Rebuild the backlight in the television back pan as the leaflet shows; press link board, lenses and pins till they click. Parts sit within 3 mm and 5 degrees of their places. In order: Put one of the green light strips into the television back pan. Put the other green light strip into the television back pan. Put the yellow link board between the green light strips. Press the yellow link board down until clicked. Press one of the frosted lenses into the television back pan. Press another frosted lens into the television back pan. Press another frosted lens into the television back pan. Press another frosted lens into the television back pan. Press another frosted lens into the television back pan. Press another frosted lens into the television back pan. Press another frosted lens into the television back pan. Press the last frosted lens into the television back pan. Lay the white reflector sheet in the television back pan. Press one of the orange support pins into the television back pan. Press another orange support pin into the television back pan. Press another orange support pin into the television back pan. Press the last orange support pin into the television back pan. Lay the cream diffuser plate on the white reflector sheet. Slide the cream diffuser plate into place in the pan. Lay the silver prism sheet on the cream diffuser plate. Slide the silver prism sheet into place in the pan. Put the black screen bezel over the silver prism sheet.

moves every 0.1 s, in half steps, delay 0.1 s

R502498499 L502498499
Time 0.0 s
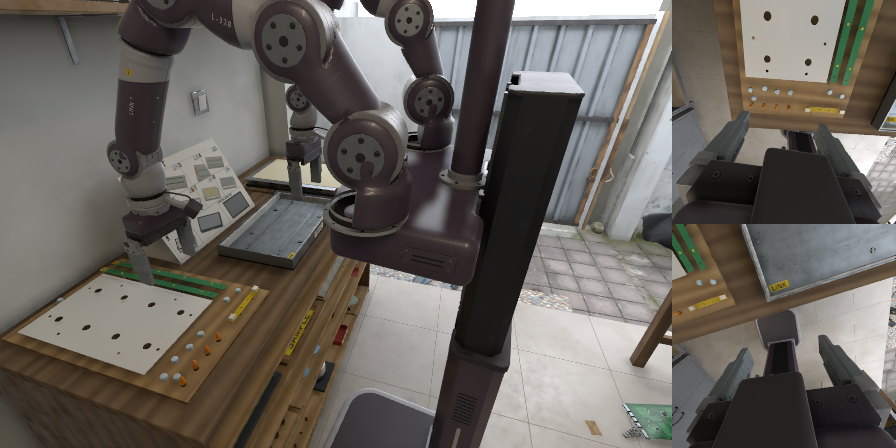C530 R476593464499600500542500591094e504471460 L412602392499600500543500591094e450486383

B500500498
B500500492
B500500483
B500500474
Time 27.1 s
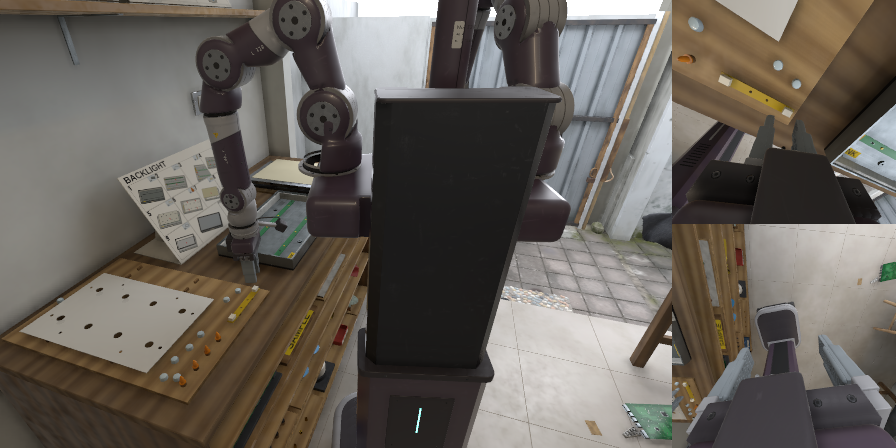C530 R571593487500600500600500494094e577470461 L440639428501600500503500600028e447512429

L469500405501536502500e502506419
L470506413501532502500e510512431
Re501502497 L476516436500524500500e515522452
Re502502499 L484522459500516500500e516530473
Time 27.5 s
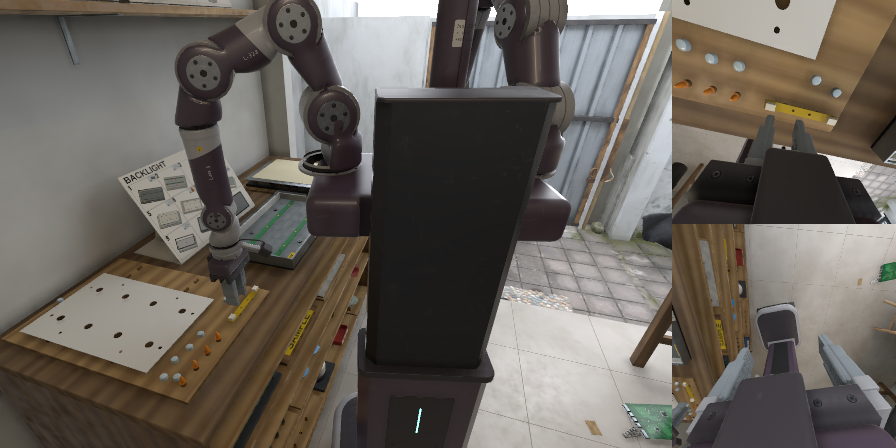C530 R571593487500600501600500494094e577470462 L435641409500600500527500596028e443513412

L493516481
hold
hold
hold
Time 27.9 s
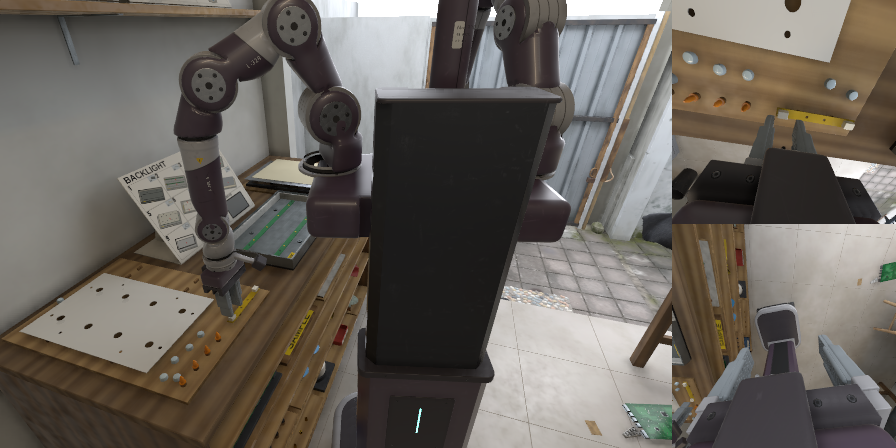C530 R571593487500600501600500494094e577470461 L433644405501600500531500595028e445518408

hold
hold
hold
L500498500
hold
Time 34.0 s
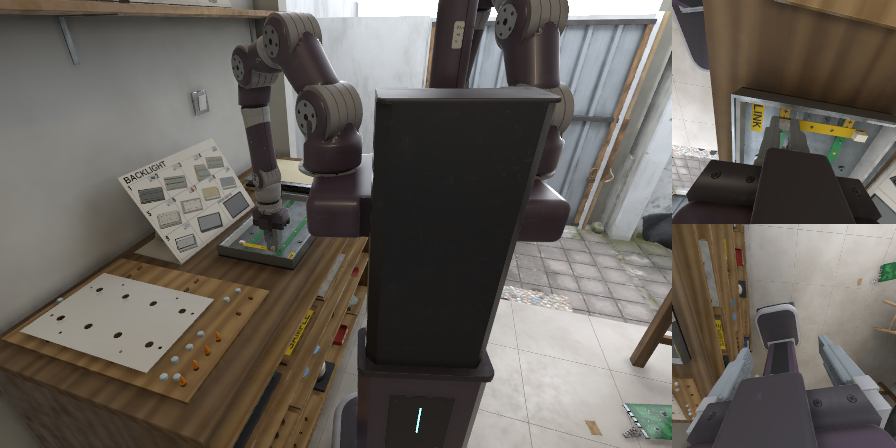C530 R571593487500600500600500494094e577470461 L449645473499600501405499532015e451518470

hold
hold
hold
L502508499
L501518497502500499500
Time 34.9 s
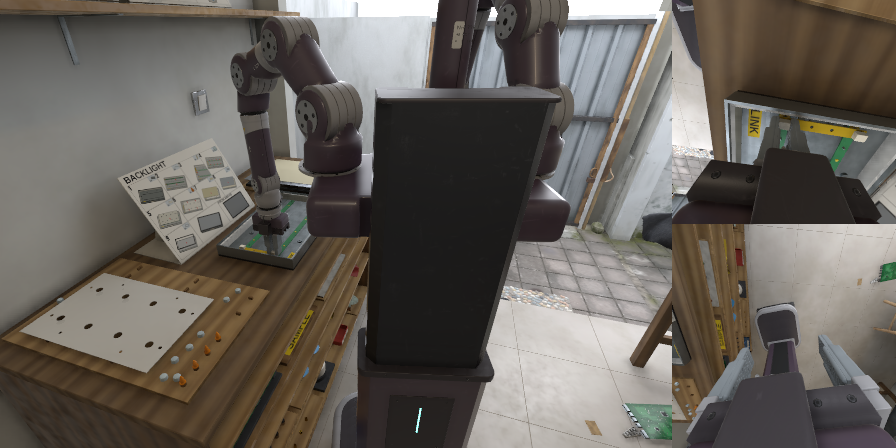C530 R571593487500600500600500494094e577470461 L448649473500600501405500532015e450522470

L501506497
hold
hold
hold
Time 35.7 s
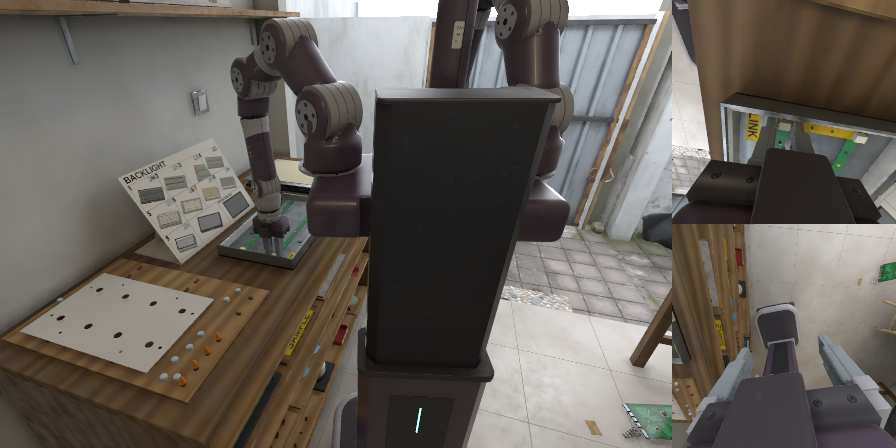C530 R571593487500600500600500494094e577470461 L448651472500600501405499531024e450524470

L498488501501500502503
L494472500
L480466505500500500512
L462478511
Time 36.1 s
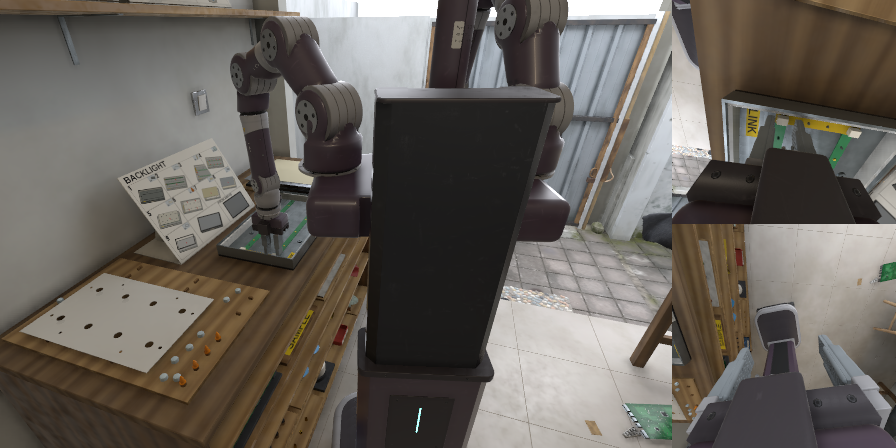C530 R571593488500600500600500494094e577470461 L447648473499600501405499531037e450521470

L450494515500500500510
Re500502500 L448502516e463506504
L460510512e467512509
L479520505e479522507
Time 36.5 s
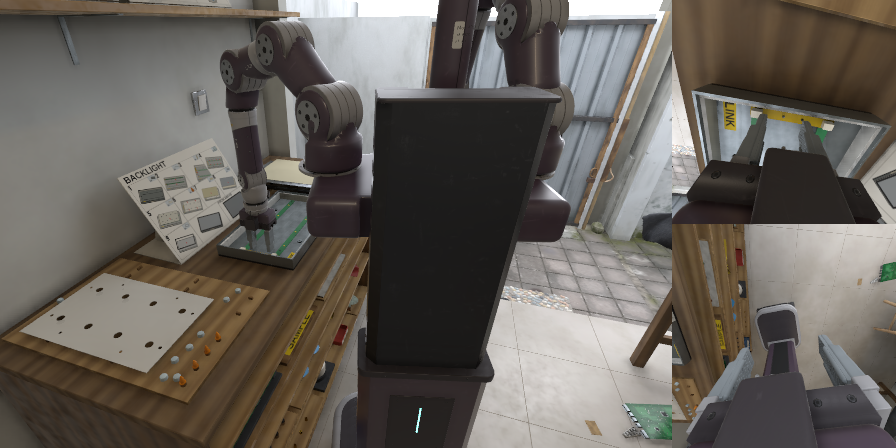C530 R571593487500600501600500494094e578471461 L437647476499600501405499531047e445520469

Re500500500 L492524503e494526502
L500520500e499524503
Re501500502 L502516499e502518499
L502514499e500518500
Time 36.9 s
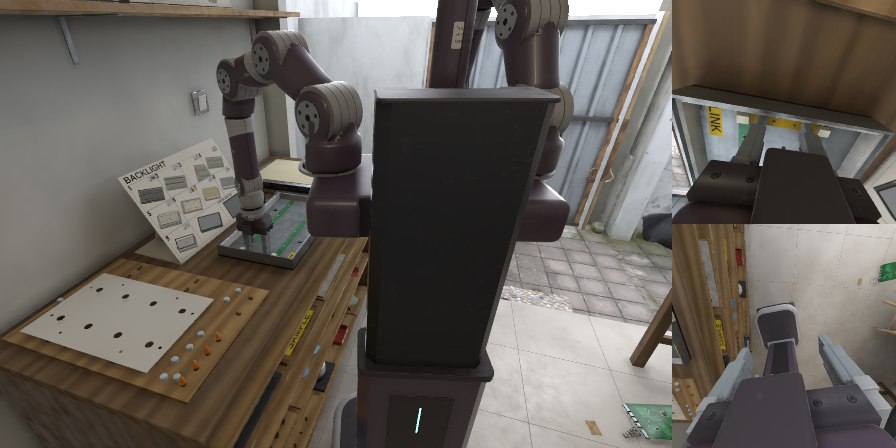C530 R571593487500600501600500494094e578470461 L435652477499600501405499531047e442524470

L502514499e501516502
Re501498502 Le501514497
hold
hold
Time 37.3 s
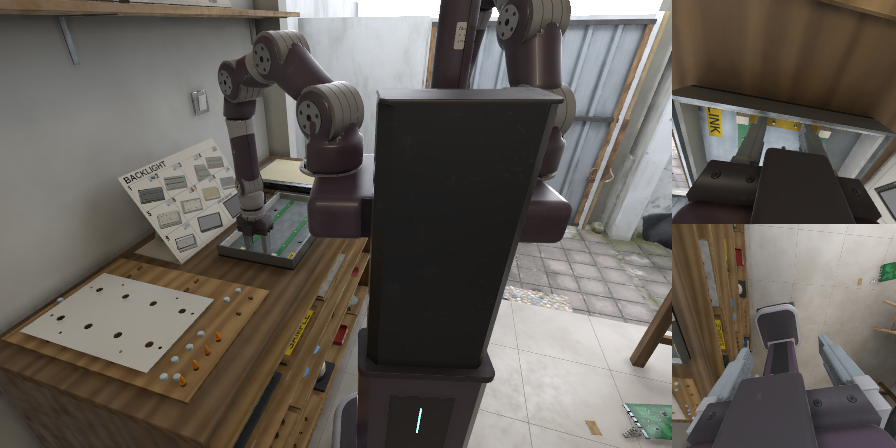C530 R571593487500600501600500494094e577471461 L435652477499600501405499531047e442525470

hold
hold
L501508497
L501502497
hold
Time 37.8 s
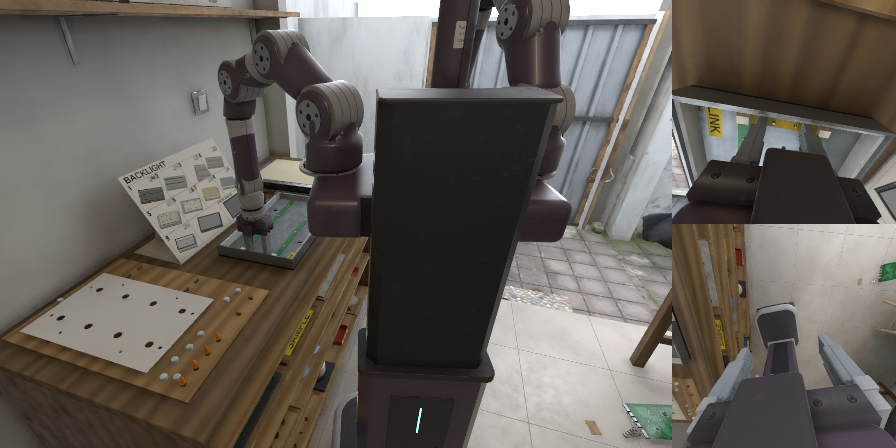C530 R571593487500600501600500494094e577470461 L435652477499600501405499531047e442525470

L502498499
L502478499
L501452497
L501430497
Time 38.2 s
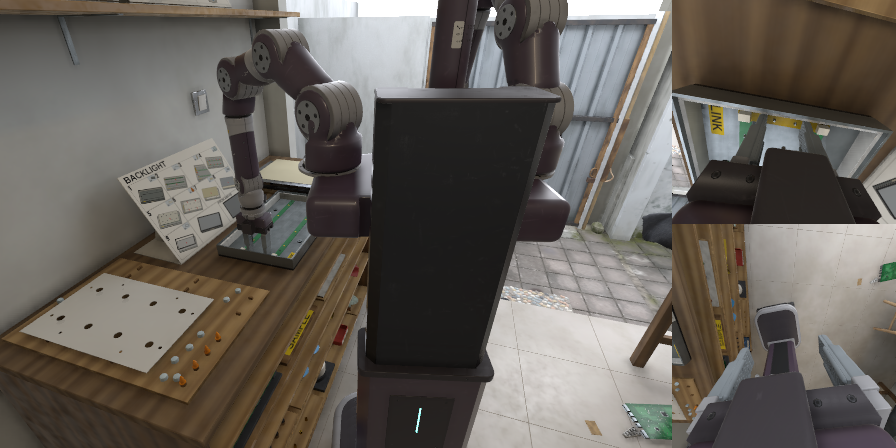C530 R571593487500600500600500494094e577470461 L435651477499600501405499531047e442524470

L503424497
L502434499
L502452499
L501474497
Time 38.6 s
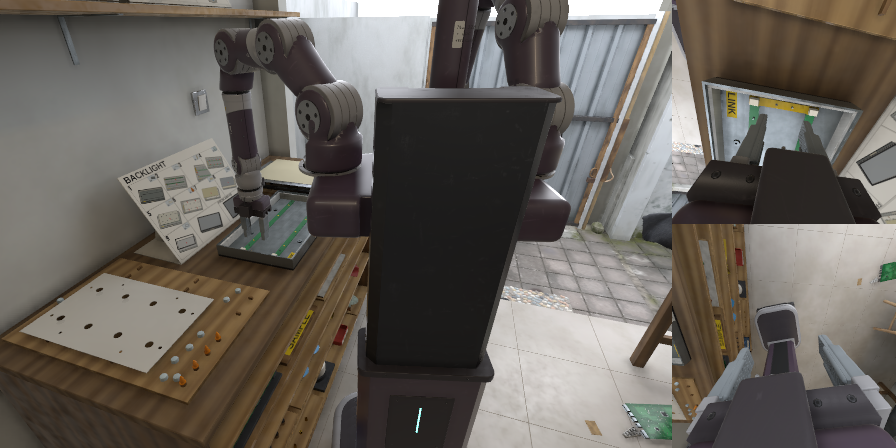C530 R571593487500600500600500494094e577470461 L435635477499600502405498531047e443510469

hold
hold
hold
B499501499
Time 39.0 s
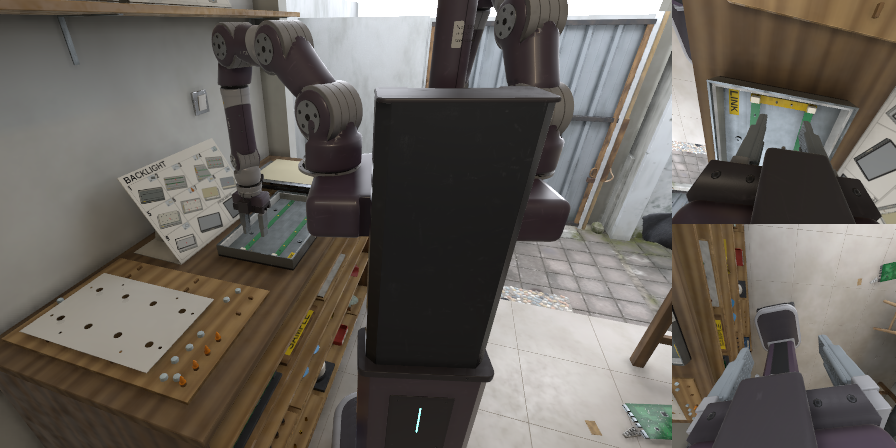C530 R571593488500600500600500494094e577470461 L435633477499600501405499531047e443507469

B494504494
B483511484
B471520473
B461528463
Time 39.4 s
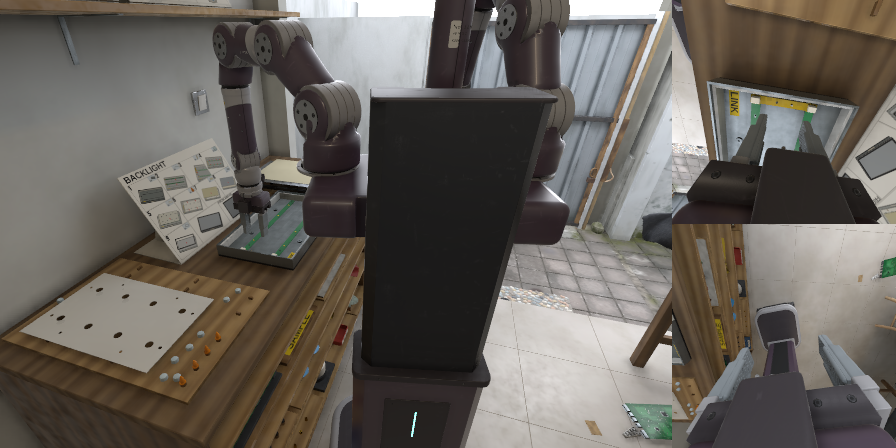C530 R571593483499600500600501491094e576470457 L435633476499600501406498534047e442507468

B454534457
B450537453
B450537453
B454534456
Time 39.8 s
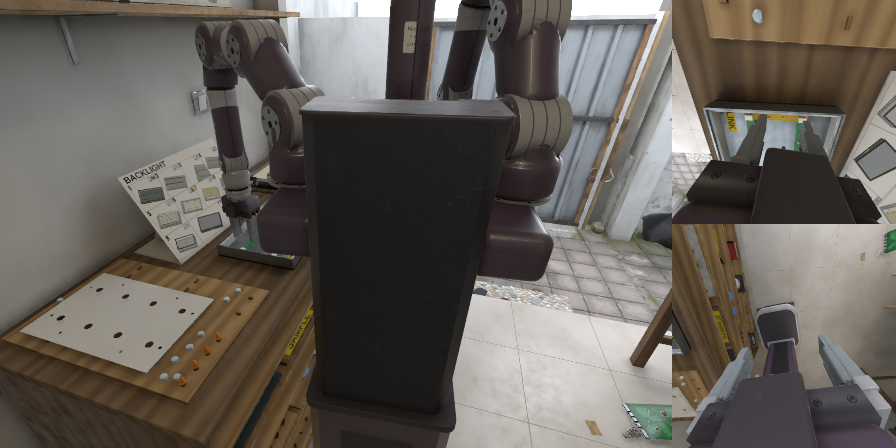C530 R564593459500600501598500478094e568470436 L428633470499600502411499546047e435507462

B460529462
B469522470
B481513481
hold
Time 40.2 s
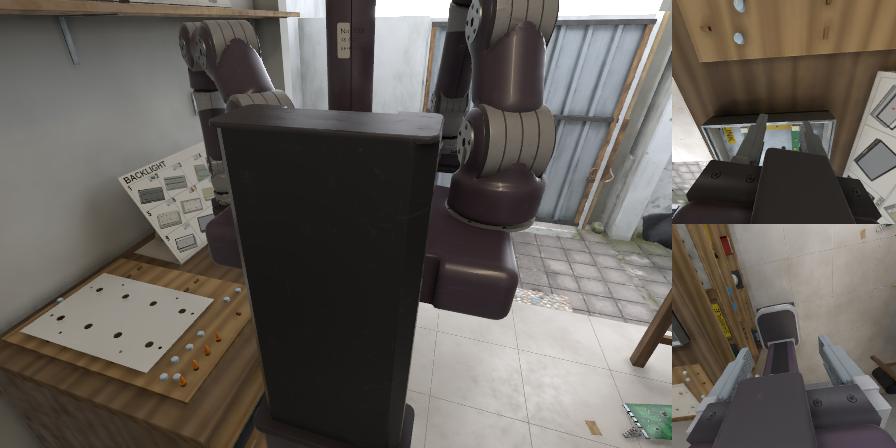C530 R557592442500600501595500469094e558470417 L423633466500600502416499554047e429507458

hold
hold
hold
hold
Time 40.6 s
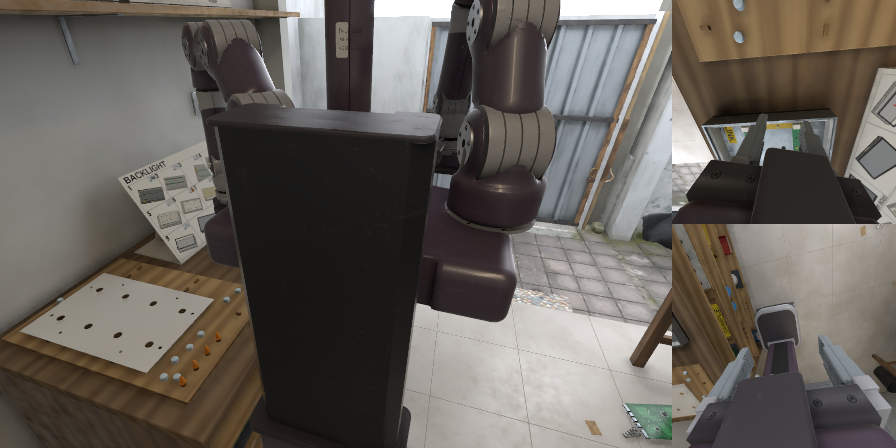C530 R558593442500600500595500468094e557470415 L424633467499600501416499555047e429507458

hold
L501498496
hold
hold
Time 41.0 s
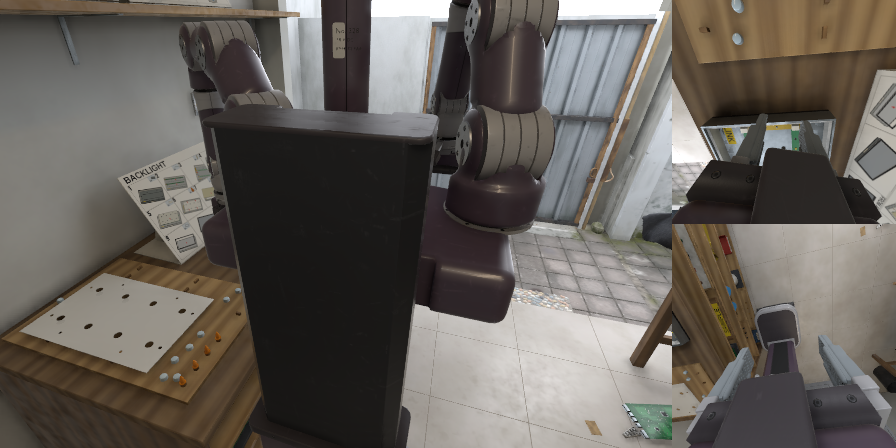C530 R557593442500600501595500468094e557470415 L423633467500600502416499555047e428507458

hold
L501478497
L501458496
Re499500498 L499446498e500450500
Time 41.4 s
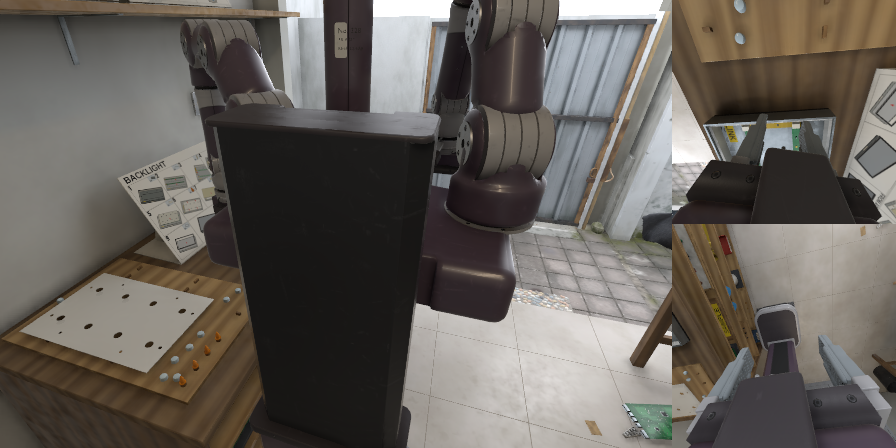C530 R557593442500600500595500468094e557470415 L423631467499600502416499555047e429505458

Re499502496 L501448497e497450503
L502448499
L499456498
L501464497
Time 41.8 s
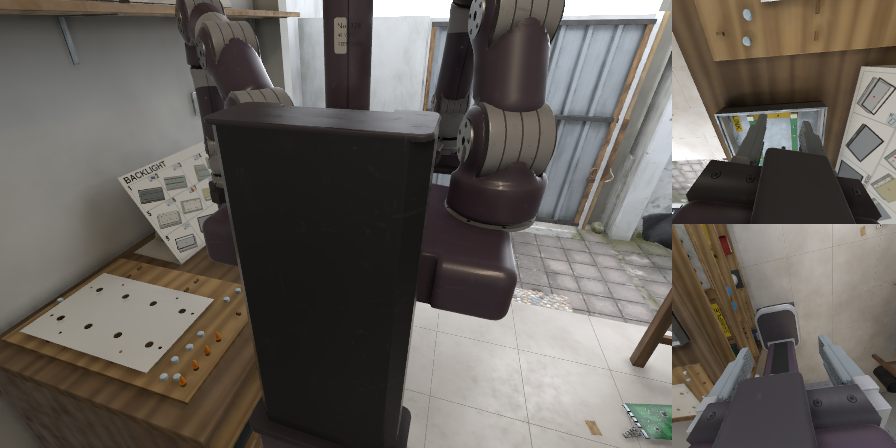C530 R557593442500600500595500468094e557471415 L423620467499600502416498555047e429495457

L502470495
L503470497
L501470497
L501468497
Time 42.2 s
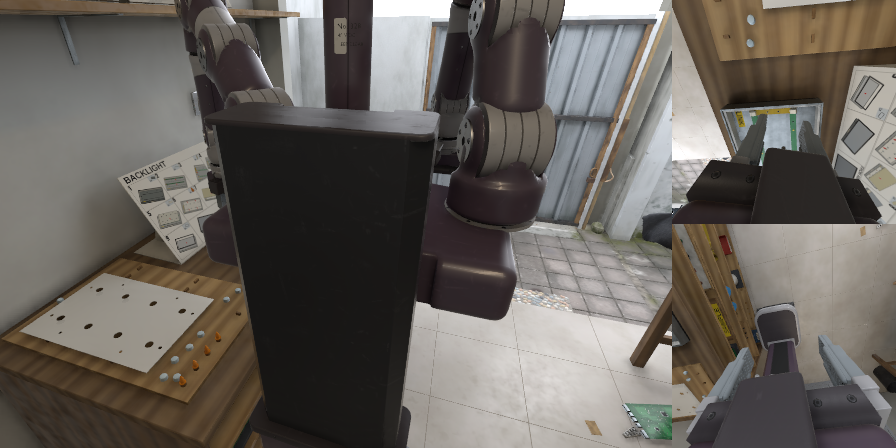C530 R557593442500600501595500468094e557471414 L423614467498600501416498555047e431488455

L501468497
L501476497
L501488497
hold
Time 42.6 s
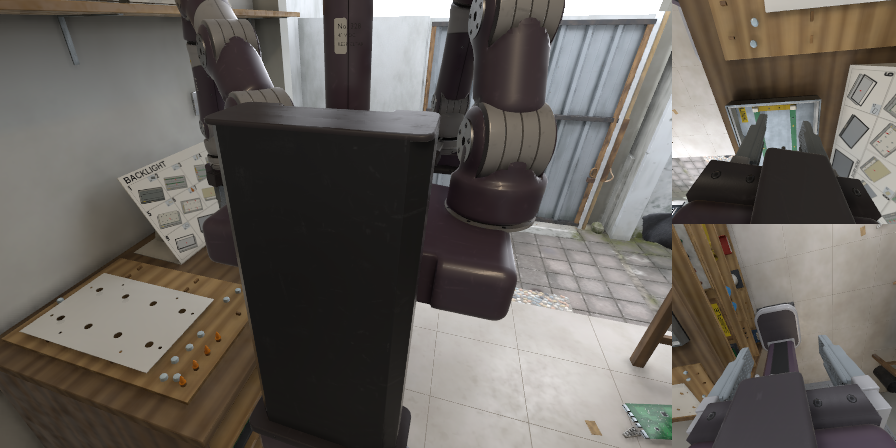C530 R557593442500600501595500468094e557471414 L423609467500600502416499555047e432483452

hold
hold
R501502497 L501502497
R501514497e500516500 L501512496e500516500
R501530497e499532498 L501528497e501530497
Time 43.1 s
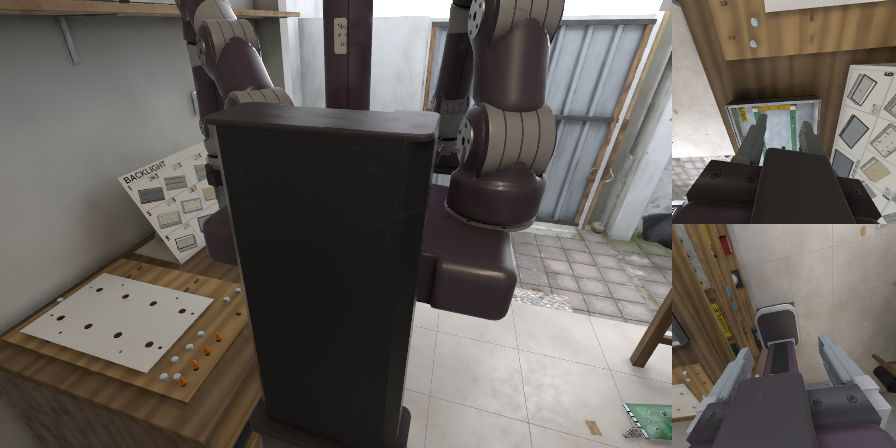C530 R557593442500600500595500468094e557471415 L423609467500600501416499555047e432484452

R501544497e500544500 L503542497e502544499
R503552497e500550506 L501552497e498552505
R503552497e500550506 L501552497e496552506
R501546497e501546502 L501544497e499546503
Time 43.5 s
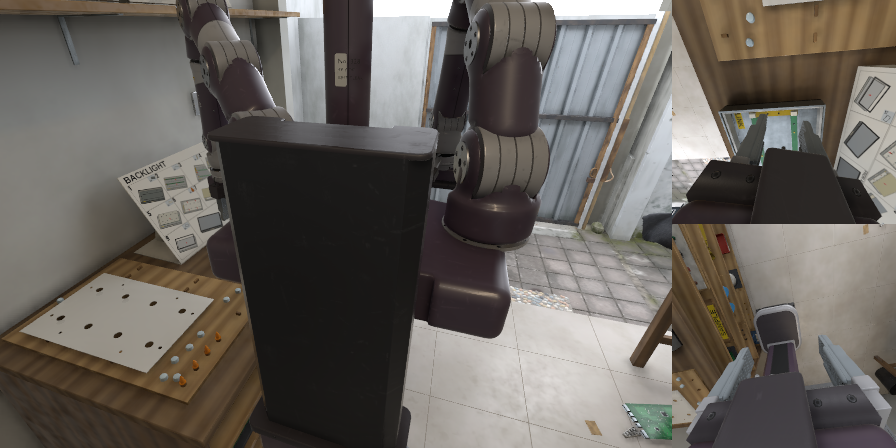C530 R557603442500600500595500468094e557479415 L423619467500600501416499555047e432492453

R501540497e500542500 L501538497e502540499
R501540496e500542500 L501540497e500542500
R501542496e500542500 L501542497e500544500
R501542497e500544500 L501542497e500544500
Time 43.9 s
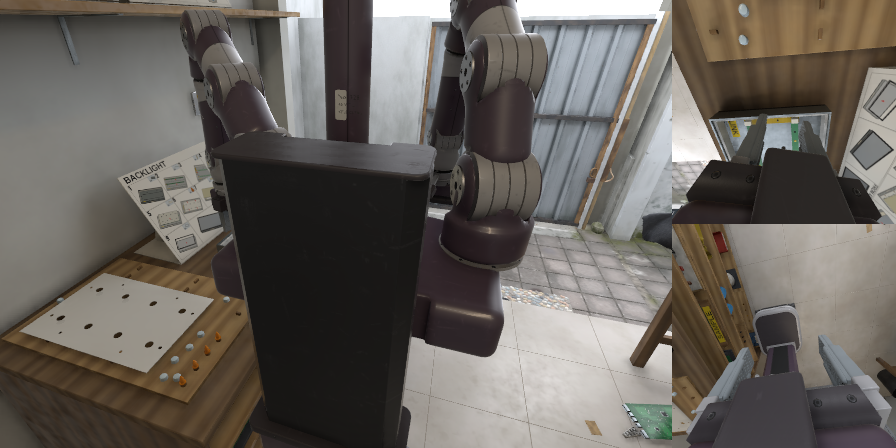C530 R557613442500600501595500468094e557489416 L423628467500600502416499555047e432501453

R501540497e499544498 L501540497e502542499
R501536497e500540494 L501534497e503538497
R501524497e501530489 L501522497e506528492
R501510497 L501508497
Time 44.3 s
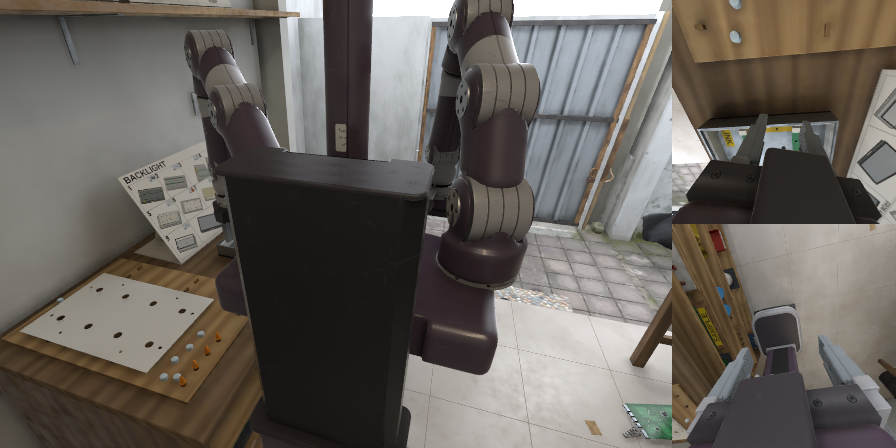C530 R557621442500600500595500468094e557497415 L423637467500600501416499555047e432510453

hold
hold
hold
hold
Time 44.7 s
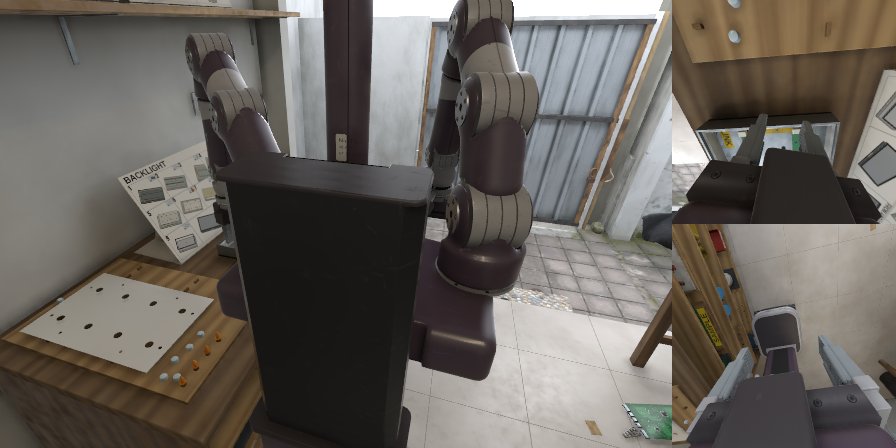C530 R557621442500600501595500468094e557499414 L423637467500600502416499555047e432512452

L476498487501506502500
L449494475503512501500
L421494468503516501500
L407494462503520503500
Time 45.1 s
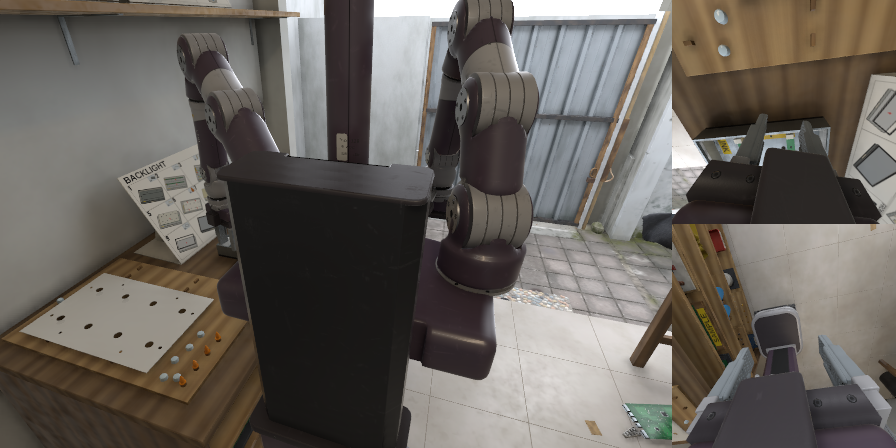C530 R557621442500600500595500468094e557499414 L416637464499600502420498559047e429512449

L399494459504522505500
L397494459503524508494
L395494460503528509500
L395494460503530509484
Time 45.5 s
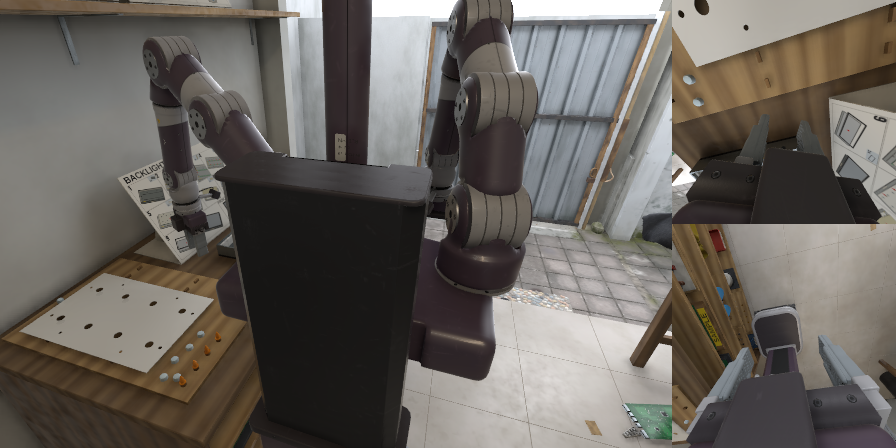C530 R557621442500600501595500468094e557499415 L395636457497600505431494572041e417513440

L395496458502532512500
L395498458500532513500
L395500460501534515500
L398500461499536515500
